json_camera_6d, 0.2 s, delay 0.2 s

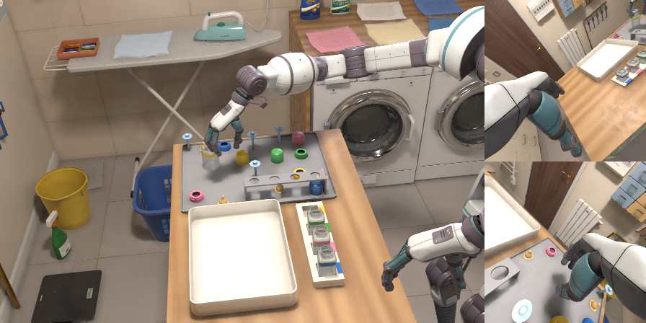R -54 -51 1938, 6 80 60, -92 28 -27, 49, tips 21 24 153, 34 93 155, 9 93 155. L 381 248 1155, 6 80 60, 99 3 -14, 119, tips 21 14 152, 30 -130 154, 6 -130 154. Base. Camera 1268, -6 -80 -60
{"right": {"position": [-0.054, -0.051, 1.938], "rotation": [0.381, 0.537, -0.753, -0.923, 0.275, -0.270], "gripper": 0.049, "thumb": [0.021, 0.024, 0.153], "index": [0.034, 0.093, 0.155], "middle": [0.009, 0.093, 0.155]}, "left": {"position": [0.381, 0.248, 1.155], "rotation": [0.128, -0.598, 0.791, 0.990, 0.030, -0.137], "gripper": 0.119, "thumb": [0.021, 0.014, 0.152], "index": [0.030, -0.130, 0.154], "middle": [0.006, -0.130, 0.154]}, "base": [0.000, 0.000, 0.000]}

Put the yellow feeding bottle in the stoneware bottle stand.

{"right": {"position": [-0.115, -0.087, 1.993], "rotation": [0.339, 0.550, -0.763, -0.939, 0.254, -0.234], "gripper": 0.049, "thumb": [0.022, 0.024, 0.153], "index": [0.034, 0.093, 0.155], "middle": [0.009, 0.093, 0.155]}, "left": {"position": [0.381, 0.249, 1.155], "rotation": [0.128, -0.599, 0.790, 0.990, 0.030, -0.138], "gripper": 0.119, "thumb": [0.021, 0.014, 0.152], "index": [0.030, -0.130, 0.154], "middle": [0.006, -0.130, 0.154]}, "base": [0.000, 0.000, 0.000]}
